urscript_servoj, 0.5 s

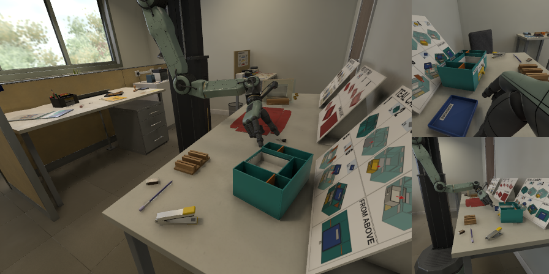R joints -102 12 83 -49 -81 129, 133 580 829, 12 60 -79, 98 -20 0, 79, tips 20 -11 148, 20 122 150, 8 52 90, -13 48 80. Torso joints 686. Base. Camera 820 756 1154, -75 -52 -41, -55 84 -7
servoj([-1.7867, 0.2052, 1.4411, -0.8607, -1.4161, 2.2532])
rq_move(80)
set_thumb([0.020, -0.011, 0.148])
set_index([0.020, 0.122, 0.150])
set_middle([0.008, 0.052, 0.090])
set_ring([-0.013, 0.048, 0.080])
set_torso([0.686])
set_base([0.000, 0.000, 0.0000])

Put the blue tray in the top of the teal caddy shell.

servoj([-1.7228, 0.3272, 1.2394, -0.8619, -1.3145, 2.2720])
rq_move(79)
set_index([0.020, 0.123, 0.149])
set_middle([0.008, 0.053, 0.090])
